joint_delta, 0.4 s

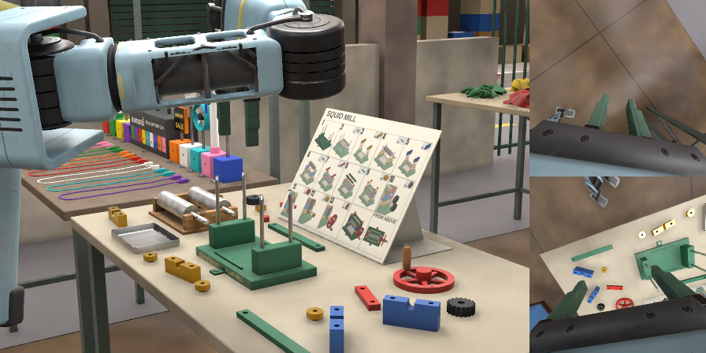R joints 110 68 -85 113 -82 101 -89, 400 -357 318, 0 0 -100, 72 70 0, 110. L joints 96 62 -102 96 69 -86 -51, 458 456 134, 0 35 -94, 100 0 0, 30. Torso joints 500. Base. Camera -800 -840 544, 92 33 -23, 34 -94 -2

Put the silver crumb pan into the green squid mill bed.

R499498499496499500497500 L500497500496501500500500 B511497465
